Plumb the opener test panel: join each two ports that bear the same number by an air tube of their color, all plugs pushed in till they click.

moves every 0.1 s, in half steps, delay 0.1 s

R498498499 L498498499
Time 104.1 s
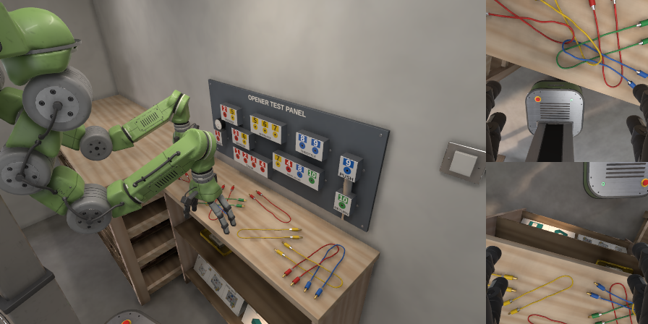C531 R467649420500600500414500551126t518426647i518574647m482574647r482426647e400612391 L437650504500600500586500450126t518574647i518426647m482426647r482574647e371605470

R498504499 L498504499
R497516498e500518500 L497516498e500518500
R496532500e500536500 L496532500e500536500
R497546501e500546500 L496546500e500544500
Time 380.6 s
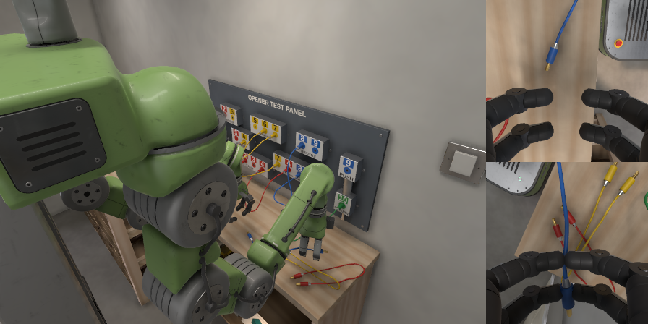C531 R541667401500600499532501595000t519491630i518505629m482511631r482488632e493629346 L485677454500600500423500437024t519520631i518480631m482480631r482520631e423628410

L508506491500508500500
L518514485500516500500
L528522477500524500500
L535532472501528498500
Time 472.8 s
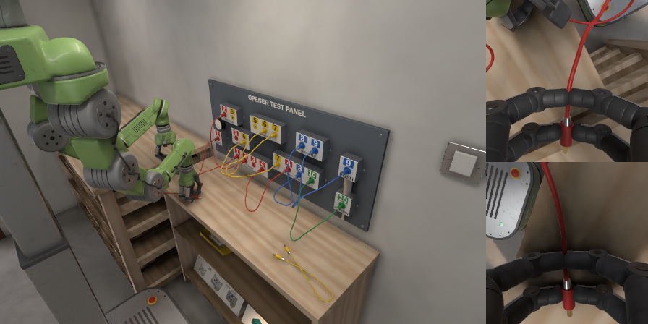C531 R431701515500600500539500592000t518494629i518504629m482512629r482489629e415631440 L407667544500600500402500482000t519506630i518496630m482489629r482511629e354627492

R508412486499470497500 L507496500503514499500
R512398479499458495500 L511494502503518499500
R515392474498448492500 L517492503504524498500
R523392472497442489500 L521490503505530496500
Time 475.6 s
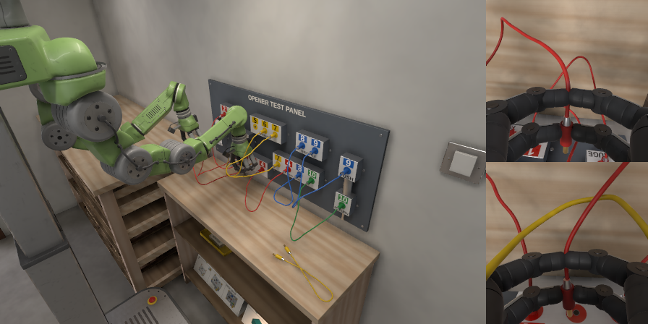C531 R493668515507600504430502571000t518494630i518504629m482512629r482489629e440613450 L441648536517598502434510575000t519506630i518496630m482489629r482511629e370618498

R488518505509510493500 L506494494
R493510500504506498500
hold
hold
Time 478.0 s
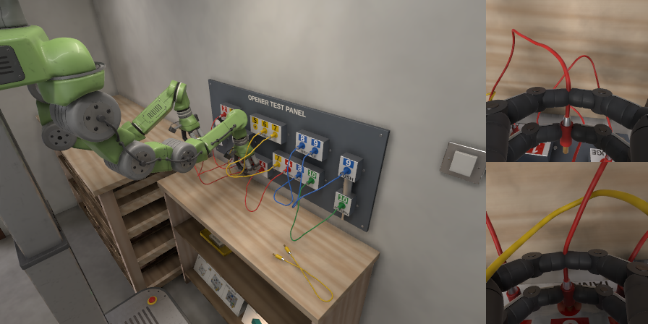C531 R496673522513599511437500578000t518494630i518504629m482512630r482489629e442612453 L442647535518598502434511575000t519506630i518496630m482489629r482511629e371618498

Rm500485492
Re505480508
hold
hold
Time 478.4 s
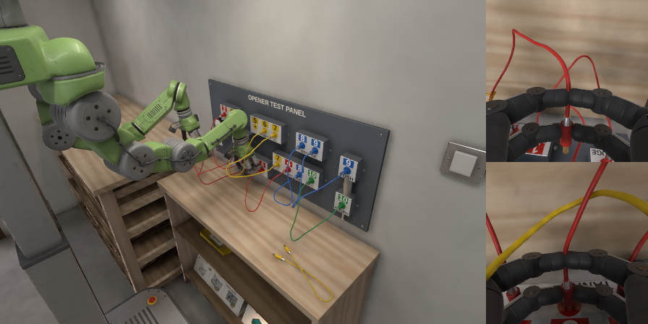C531 R496673522513599511437500578000t518494630i518504629m482512630r482489629e442611453 L442647535518598502434511575000t519506630i518496630m482489629r482511629e371618498

R502500501501502498500t501511493i500482488m500482489r500518489
R502502501502502497500t501518486i500473477m500472478r500527479
R502502501504502498500t500522481i500469469m500467471r500532472
R503498502i500468469
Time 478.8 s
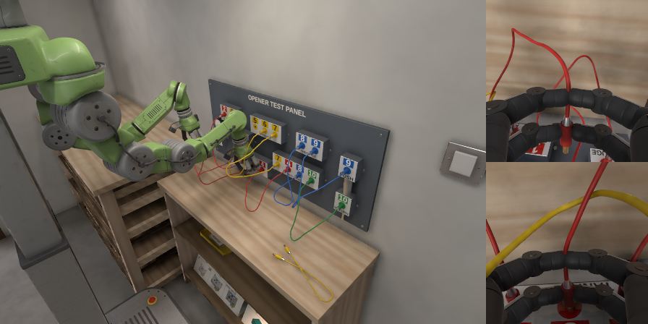C531 R496673522515598512438500579000t519494629i518504629m482512630r482490629e442612453 L442647535518598502434511575000t519506630i518496630m482489629r482511629e371618498

R506494506
R511492509t501521482r500532472
R514490511i500469470
R518488513
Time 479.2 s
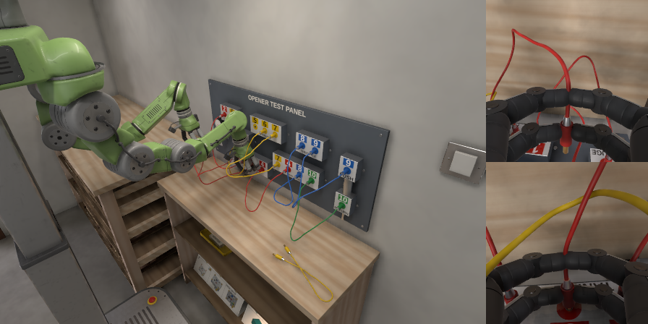C531 R496674523514598512438499579000t518494629i518503629m482511629r482490629e442612453 L442647535518598502434511575000t519506630i518496630m482489629r482511629e371618498

R520488514
R520488514
R520486514
hold
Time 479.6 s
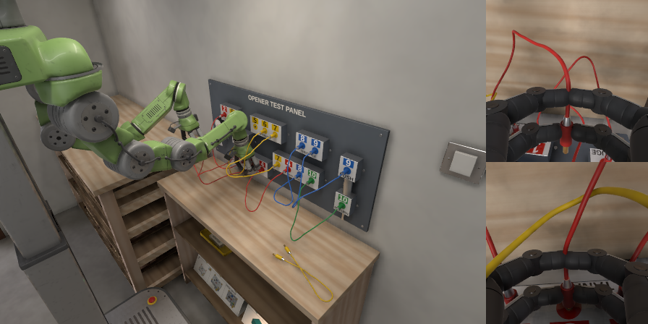C531 R496674523514598512439499579000t519494629i518503629m482511629r482490629e443611454 L441647534518598502434511575000t519506630i518496630m482489629r482511629e371618498

hold
R520482514496496502500
R519480511493494508500
R516482509
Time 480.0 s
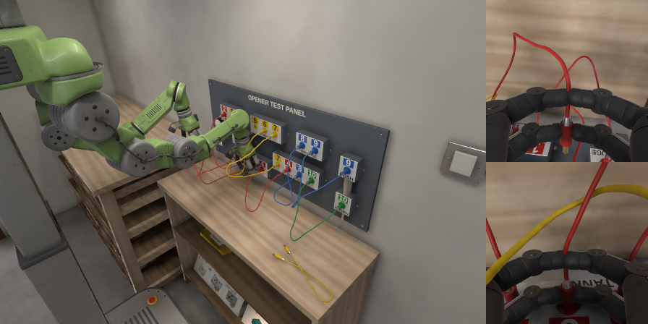C531 R497673524511599510437500578000t519494629i518503629m482511629r482490629e444609456 L442647535518598502434511575000t519506630i518496630m482489629r482511629e371618498

hold
R514484511501500498500
hold
hold
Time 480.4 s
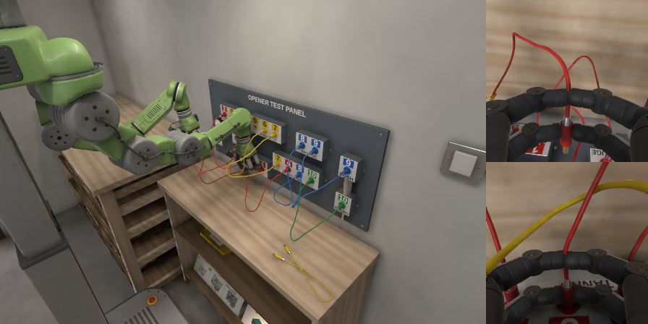C531 R497673524509599508437500577000t519494629i518503629m482511630r482490629e446607457 L442647535518598502434511575000t519506630i518496630m482489629r482511629e371618498

R507492504i500469471m500468472r500532472
R501498498t499515488i500477481m500475481r500525481
R499498497t499500497i500497495m500491494r500508494
Rt500489501i500513501m500505500r500494501
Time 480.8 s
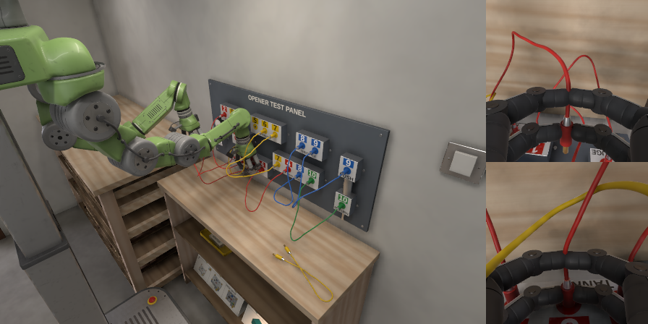C531 R497673523510599509437500577000t519494629i518503629m482511630r482490629e445608456 L442647535518598502434511575000t519506630i518496630m482489629r482511629e371618498

R496494495t500487502i500516502m500507501r500492502
R491490488497498501500t500488503i500516502m500508501r500491502
R485480475496494502500t500495501i500508501m500505501r500494501
R482470464495490504500t500499500i500502500m500501500r500498500
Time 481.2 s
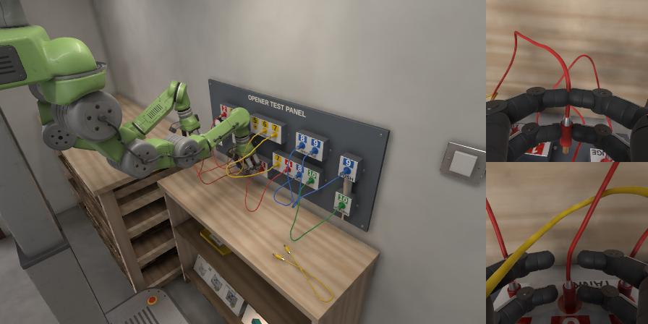C531 R496672522510599508436500576022t519481631i518519630m482518630r482482631e444609455 L442647535517598502434511575000t519506630i518496630m482489629r482511629e371618498

R490460462491480507500t500501500i500499500m500499500r500501500
R500452465489468507500i500498500
R503448479489460507500t500501500
R500446496491456507500
